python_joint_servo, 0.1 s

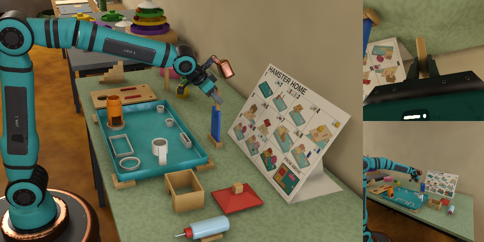R joints 29 3 105 10 34 -16, 726 -346 110, 59 -22 -78, 34 94 0, 21. Base. Camera -215 -1269 739, 56 68 -48, 77 -64 0
arm.servo_j([0.509, 0.047, 1.835, 0.177, 0.595, -0.276])
arm.gripper.move(0.021)
base.move(0.000, 0.000, 0.000)

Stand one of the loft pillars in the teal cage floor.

arm.servo_j([0.496, -0.070, 1.945, 0.161, 0.610, -0.249])
arm.gripper.move(0.000)
